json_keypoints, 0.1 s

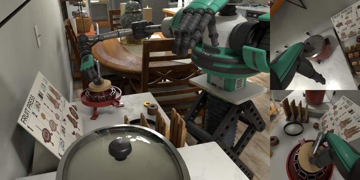R 439 -374 163, -35 25 -90, 57 82 1, 34, tips 15 21 124, 24 69 125, 6 71 125, -10 43 56, -22 42 51. L 406 252 454, 0 0 -100, -100 0 0, 96, tips 15 12 123, 21 -106 124, 4 -106 125, -13 -107 122, -28 -104 102. Base. Camera 790 652 591, -43 -80 -42, -87 49 -3
{"right": {"points": [481.0, -403.8, 271.7, 424.1, -395.9, 162.9, 454.8, -351.3, 163.6], "thumb": [15.5, 21.0, 124.2], "index": [23.7, 69.0, 125.2], "middle": [6.3, 71.4, 124.7], "ring": [-10.2, 42.7, 56.0], "little": [-22.0, 42.0, 50.8]}, "left": {"points": [406.4, 251.7, 574.5, 348.4, 251.7, 454.5, 464.4, 251.7, 454.5], "thumb": [15.1, 12.0, 123.1], "index": [21.1, -105.7, 124.2], "middle": [4.0, -106.2, 125.3], "ring": [-12.5, -106.9, 121.5], "little": [-28.1, -104.4, 102.2]}, "base": [0.0, 0.0, 0.000]}

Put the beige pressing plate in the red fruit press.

{"right": {"points": [480.8, -403.8, 236.5, 428.5, -389.8, 127.6, 450.7, -357.5, 128.2], "thumb": [16.1, 45.5, 117.8], "index": [22.5, 58.8, 122.0], "middle": [6.1, 58.6, 120.7], "ring": [-10.5, 42.2, 55.8], "little": [-21.5, 41.6, 51.1]}, "left": {"points": [407.1, 251.7, 574.2, 349.0, 251.7, 454.3, 465.0, 251.7, 454.2]}, "base": [0.1, -0.1, 0.000]}
